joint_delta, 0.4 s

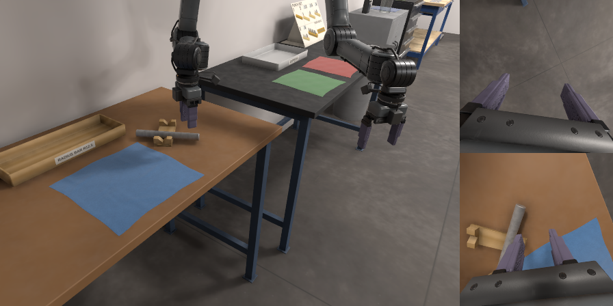R joints -17 5 5 118 30 -103 44, 320 -333 987, 0 0 -100, 97 24 0, 46. L joints 28 -3 -5 68 -1 -96 7, 585 184 999, 0 0 -100, 0 100 0, 94. Torso joints 641. Camera 1323 -497 1489, -81 25 -52, 27 96 4

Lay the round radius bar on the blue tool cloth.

R436446554495607568624500 L501500499499500501500500
